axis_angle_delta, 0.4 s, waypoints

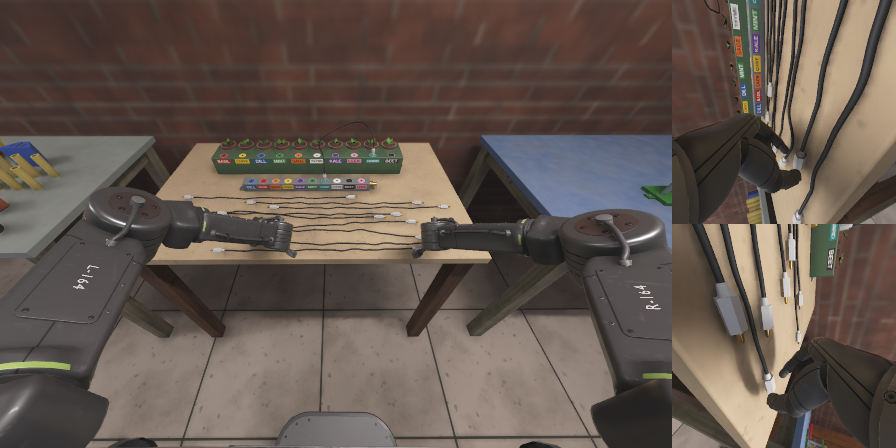R 610 -359 825, 0 -71 -71, 100 1 0, 14, tips 13 21 104, 13 58 106, 5 37 63, -9 34 56, -18 33 50. L 609 263 824, 0 71 -71, -100 0 0, 14, tips 13 -21 104, 13 -58 105, 5 -36 62, -9 -34 55, -18 -33 50. Base. Camera 134 0 1408, 68 1 -73, 1 -100 0

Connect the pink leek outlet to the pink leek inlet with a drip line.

right position: 0.0 -0.1 -1.5; rotation: 0.13 -0.11 -0.99 0.2; thumb: 0.0 -0.1 0.0; index: 0.0 0.0 0.0; middle: 0.0 0.0 0.0; ring: 0.0 0.0 0.0; little: 0.1 0.0 -0.1
left position: 0.0 0.0 -1.4; thumb: 0.0 0.0 0.0; index: 0.0 -0.1 0.0; middle: 0.0 -0.1 -0.1; ring: 0.0 0.0 0.0; little: 0.0 0.0 0.0
base: 0.0 0.0 0.0
